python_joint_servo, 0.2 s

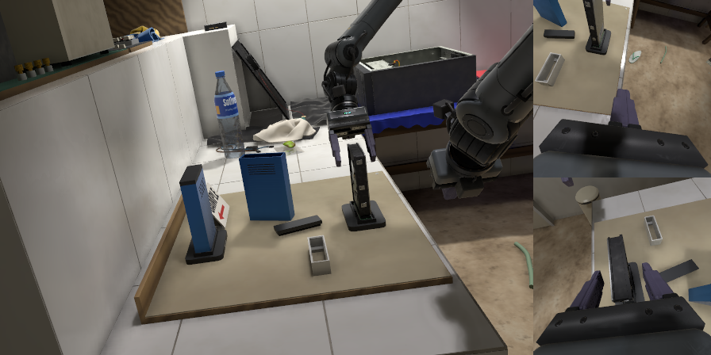R joints 60 61 -100 84 -34 34 -155, 432 -275 162, 0 73 -68, 100 0 0, 69. L joints 71 42 -125 113 -8 -3 -130, 317 26 179, 0 -73 -69, -100 1 0, 0. Torso joints 391. Base. Camera 578 836 529, 5 -94 -33, -99 0 -16
right.servo_j([1.050, 1.064, -1.749, 1.463, -0.589, 0.586, -2.706])
right.gripper.move(0.069)
left.servo_j([1.243, 0.741, -2.186, 1.974, -0.138, -0.060, -2.260])
left.gripper.move(0.000)
torso.move(0.391)
base.move(0.000, 0.000, 0.000)

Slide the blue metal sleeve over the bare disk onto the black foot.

right.servo_j([1.051, 1.064, -1.749, 1.461, -0.590, 0.587, -2.706])
right.gripper.move(0.088)
